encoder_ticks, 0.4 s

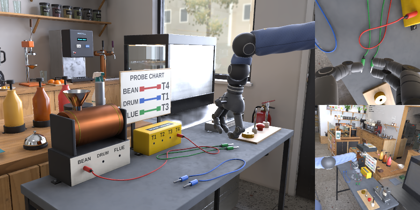R joints 124 51 -123 109 -74 9 159, 767 -371 67, 18 -4 -98, 96 -23 18, 20, tips 0 -22 159, 15 21 160, -15 21 160. Torso joints 565. Base. Camera 87 552 397, 76 -63 -19, -64 -77 1
3464,2623,653,3292,1202,2145,3858,20,0,-22,159,15,21,160,-15,21,160,565,0,0,2048

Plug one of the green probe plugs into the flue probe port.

3461,2629,649,3299,1206,2136,3873,21,0,-22,159,15,21,160,-15,22,160,564,0,0,2048
